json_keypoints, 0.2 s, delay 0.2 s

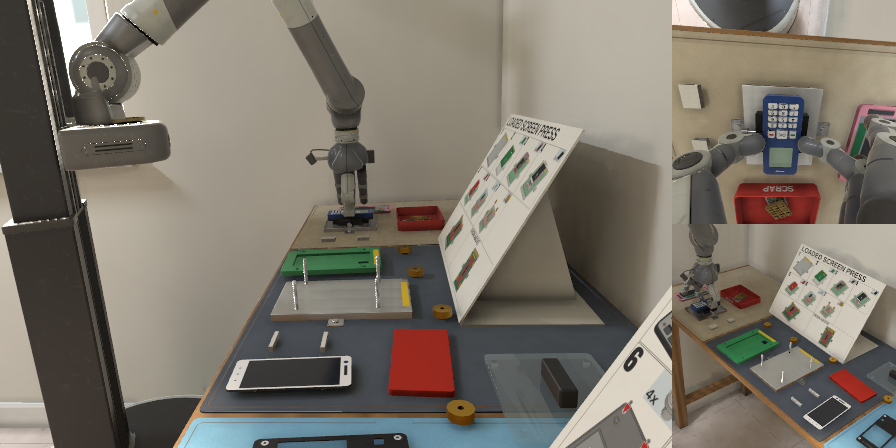R 574 -38 38, 1 4 -100, 41 91 4, 39, tips 0 -35 158, 30 109 169, 0 27 161, -30 109 169. Camera 146 -1203 326, 31 92 -25, 94 -33 -6
{"arm": {"points": [573.4, -42.3, 157.9, 562.3, -64.5, 36.8, 586.5, -10.6, 39.2], "thumb": [0.0, -35.3, 158.0], "index": [30.3, 108.7, 169.0], "middle": [0.0, 27.1, 160.8], "ring": [-30.3, 109.2, 169.4]}}

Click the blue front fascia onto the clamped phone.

{"arm": {"points": [573.5, -42.4, 156.9, 561.1, -67.4, 35.6, 587.9, -7.7, 38.3], "thumb": [0.0, -39.1, 164.1], "index": [30.3, 108.3, 169.2], "middle": [0.0, 31.2, 160.8], "ring": [-30.3, 110.2, 169.4]}}
